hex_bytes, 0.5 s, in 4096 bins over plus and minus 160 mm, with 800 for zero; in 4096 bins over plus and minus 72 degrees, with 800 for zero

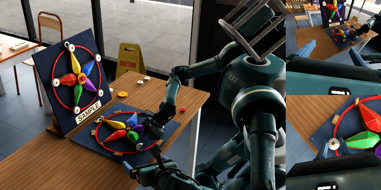R -24 925 1058, -59 77 -26, -41 0 91, 37. L -8 685 703, -42 36 84, 91 13 40, 110. Base. Camera 975, -1 53 85, 100 1 0

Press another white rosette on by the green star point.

7C980483C800800800BF5800800800800800800000800800800
